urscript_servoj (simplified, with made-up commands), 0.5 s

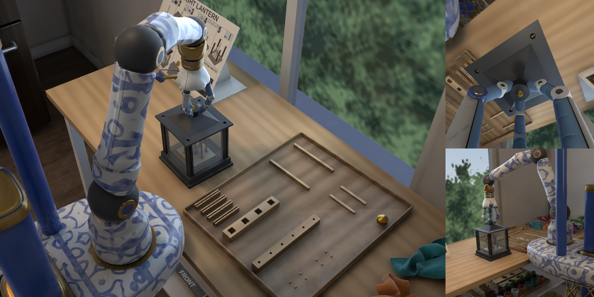R joints -6 17 28 105 -7 61 7, 424 211 215, -1 2 -100, 87 49 0, 26, tips 0 -21 147, 18 12 146, -18 10 146. Torso joints 579. Base. Camera -212 -752 1135, 45 58 -68, 79 -61 0
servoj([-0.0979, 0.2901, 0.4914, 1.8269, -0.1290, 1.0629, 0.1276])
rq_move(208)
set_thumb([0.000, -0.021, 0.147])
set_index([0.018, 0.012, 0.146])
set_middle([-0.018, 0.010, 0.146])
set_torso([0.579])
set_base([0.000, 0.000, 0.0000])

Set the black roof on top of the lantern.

servoj([-0.0987, 0.2933, 0.4902, 1.8362, -0.1310, 1.0504, 0.1289])
rq_move(198)
set_thumb([0.000, -0.025, 0.147])
set_index([0.021, 0.013, 0.147])
set_middle([-0.021, 0.012, 0.147])
